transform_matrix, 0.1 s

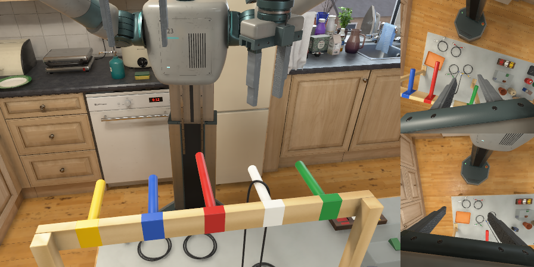R 433 -94 1446, 0 0 -100, 0 100 0, 128. L 595 219 1368, -1 0 -100, -56 83 1, 64. Camera 1237 106 1657, -85 -4 -52, -4 100 -1
right matrix: -1.000 0.002 0.000 0.433 0.002 1.000 0.001 -0.094 0.000 0.001 -1.000 1.446; gripper: 0.128
left matrix: -0.825 -0.565 -0.014 0.595 -0.565 0.825 -0.002 0.219 0.012 0.006 -1.000 1.368; gripper: 0.064

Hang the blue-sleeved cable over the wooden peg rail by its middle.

right matrix: -1.000 0.002 0.000 0.433 0.002 1.000 0.002 -0.095 0.000 0.002 -1.000 1.446
left matrix: -0.727 -0.687 0.003 0.656 -0.687 0.727 -0.002 0.212 -0.001 -0.003 -1.000 1.337; gripper: 0.055
